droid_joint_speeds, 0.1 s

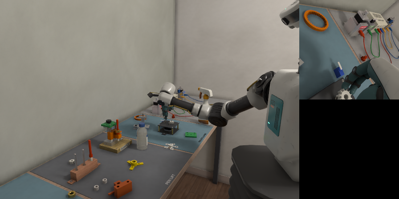R joints 29 45 71 3 -91 63, 432 -667 94, -6 -3 -100, 11 -99 2, 22, tips 15 26 124, 24 63 125, 6 63 125, -10 42 57, -22 41 52. Torso joints 402. Base. Camera 366 671 567, 12 -96 -26, -99 -12 -1

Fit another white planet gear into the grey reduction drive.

[0.00, 0.00, -0.05, 0.00, 0.05, 0.00, 0.92, 0.000, 0.000, 0.000, 0.000, 0.000, 0.000, 0.000, 0.000, 0.000, 0.000, 0.000, 0.000, 0.000, 0.000, 0.000, 0.000, 0.000, 0.000, 0.00]
